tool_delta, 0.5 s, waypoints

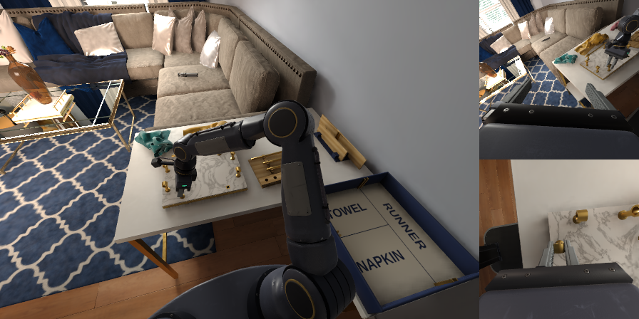R -226 606 393, -31 95 -8, -25 0 97, 20. L -551 298 158, 12 42 90, 88 38 -29, 110. Base. Head -19 47. Camera 669, 0 74 68, 100 0 0

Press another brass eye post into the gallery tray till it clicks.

R494499512500500500480 L500500500 B500500500
